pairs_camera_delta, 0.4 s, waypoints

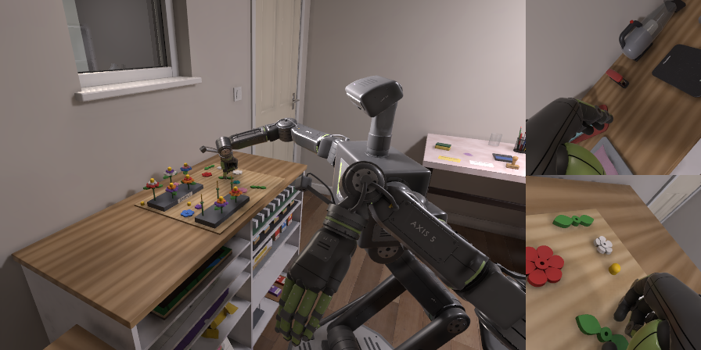R -181 7 1538, -1 92 40, 8 -39 92, 13, tips 17 27 107, 17 67 107, 6 43 74, -10 40 66, -22 39 60. L 72 218 509, -1 92 39, 70 -27 66, 96, tips 15 12 123, 21 -106 124, 4 -106 125, -13 -107 122, -28 -104 102. Base. Camera 637, 1 -92 -40

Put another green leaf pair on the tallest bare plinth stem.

R: position x=+0 y=+16 z=+7 grip=-1 thumb thumb_x=+0 thumb_y=-1 thumb_z=+0 index index_x=-1 index_y=+0 index_z=+0 middle middle_x=+0 middle_y=+0 middle_z=+0 ring ring_x=+0 ring_y=+0 ring_z=+0 little little_x=+0 little_y=+0 little_z=+0 | L: position x=+0 y=+0 z=+0 | base forward=+0 left=+0 turn_left=+0.0
